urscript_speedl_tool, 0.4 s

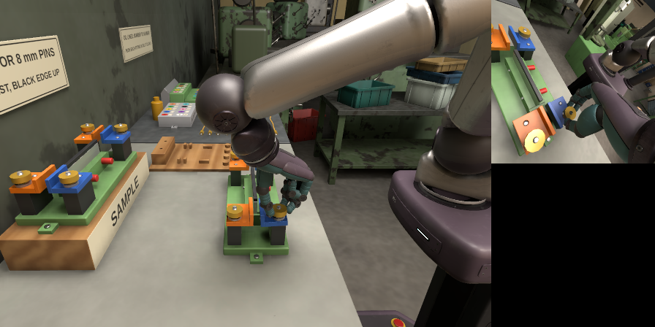R 63 310 457, 0 100 0, 84 0 54, 22, tips 15 28 124, 24 65 126, 6 65 126, -10 43 56, -22 42 51. Base. Camera 408, 0 44 90, 100 -1 0

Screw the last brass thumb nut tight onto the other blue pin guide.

speedl(in_tool([0.001, -0.001, -0.006, 0.01, 0.01, -1.30]), a=5)
rq_move(175)
set_thumb([-0.007, -0.036, 0.006])
set_index([0.003, 0.028, 0.005])
set_middle([0.000, 0.025, 0.005])
set_ring([0.000, 0.000, 0.000])
set_little([0.000, 0.000, 0.000])
set_base([0.000, 0.000, 0.000])
